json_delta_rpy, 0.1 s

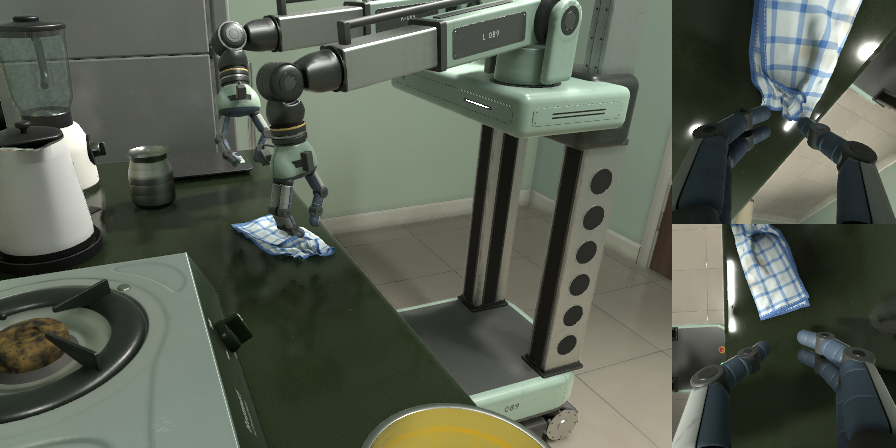R 651 78 118, 0 44 -90, 100 0 0, 28, tips 0 -23 145, 12 22 147, -12 22 147. L 603 326 63, -12 8 -99, -89 -46 7, 28, tips 0 23 145, 12 -22 147, -12 -22 147. Camera 861 1181 462, -32 -86 -41, -94 35 0

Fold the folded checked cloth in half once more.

{"right": {"grip": 0.23}, "left": {"position": {"x": 0.9, "y": -3.0, "z": -1.4}, "rotation": {"roll": -0.2, "pitch": -1.2, "yaw": 4.8}, "grip": 0.17, "thumb": {"thumb_x": 0.0, "thumb_y": -6.3, "thumb_z": -2.5}, "index": {"index_x": 0.0, "index_y": 5.0, "index_z": -2.0}, "middle": {"middle_x": 0.0, "middle_y": 4.4, "middle_z": -1.5}}}
